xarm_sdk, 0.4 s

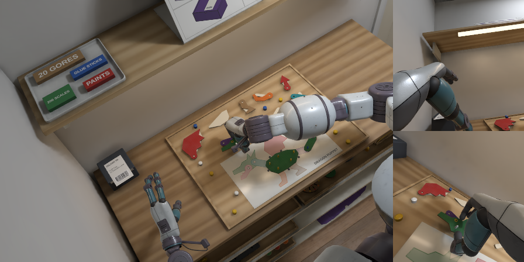R 680 -81 51, 2 0 -100, 98 -20 2, 21, tips 24 29 133, 25 87 135, 9 54 83. L 661 268 170, 74 -54 -40, -52 -9 -85, 119, tips 22 14 152, 30 -130 154, 6 -130 154. Base. Camera 26 432 1402, 50 -27 -83, -65 -74 -16
right.set_servo_cartesian([680.1, -81.3, 51.4, 179.1, -0.3, 78.6])
right.set_gripper_position(150)
right.move_thumb(24.3, 29.1, 132.9)
right.move_index(25.1, 86.7, 134.8)
right.move_middle(8.6, 54.1, 82.7)
left.set_servo_cartesian([660.7, 268.4, 170.0, -115.3, -20.6, -116.7])
left.set_gripper_position(850)
left.move_thumb(21.5, 13.6, 151.9)
left.move_index(29.9, -129.6, 153.6)
left.move_middle(5.8, -130.2, 154.5)
base.move(0.0, 0.0, 0.0)

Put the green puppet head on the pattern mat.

right.set_servo_cartesian([600.5, -58.3, 35.2, 179.6, -0.1, 78.7])
right.set_gripper_position(43)
right.move_thumb(24.3, 32.1, 132.9)
right.move_index(25.0, 84.4, 134.0)
right.move_middle(8.6, 55.1, 81.7)
left.set_servo_cartesian([660.6, 268.3, 170.4, -115.3, -20.6, -116.7])
left.move_middle(5.8, -130.1, 154.5)
